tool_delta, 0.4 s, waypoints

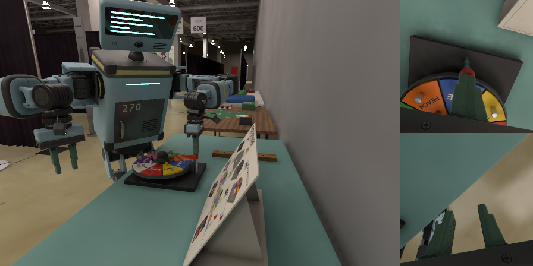R -394 265 584, 0 100 0, -68 0 -73, 32. L -17 311 842, 0 100 0, -22 0 -98, 0. Base. Camera 433, 0 27 96, 100 0 0

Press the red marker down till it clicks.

R500500500501499500500 L528442460500500500567 B500500500
